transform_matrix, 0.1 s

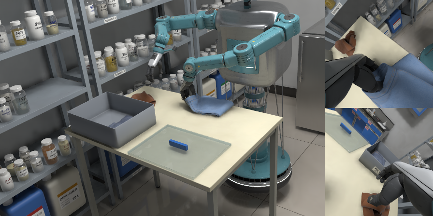R 492 -343 172, 0 0 -100, 100 -1 0, 54, tips 15 13 125, 21 82 126, 4 82 126. L 429 -156 41, 0 37 -93, 1 93 37, 16, tips 15 -32 124, 22 -63 125, 4 -62 125. Base. Camera 1941 1020 953, -66 -61 -44, -63 76 -12
right matrix: 0.014 1.000 -0.003 0.492 1.000 -0.014 0.002 -0.343 0.002 -0.003 -1.000 0.172; gripper: 0.054; thumb: 0.015 0.013 0.125; index: 0.021 0.082 0.126; middle: 0.004 0.082 0.126
left matrix: -1.000 0.008 0.000 0.429 0.008 0.929 0.371 -0.156 0.003 0.371 -0.929 0.041; gripper: 0.016; thumb: 0.015 -0.032 0.124; index: 0.022 -0.063 0.125; middle: 0.004 -0.062 0.125
base: 0.000 0.000 0.000

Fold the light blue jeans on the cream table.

right thumb: 0.015 0.012 0.125
left matrix: -1.000 0.006 0.006 0.429 0.008 0.950 0.312 -0.170 -0.004 0.312 -0.950 0.044; gripper: 0.005; thumb: 0.016 -0.040 0.122; index: 0.021 -0.058 0.124; middle: 0.004 -0.059 0.124
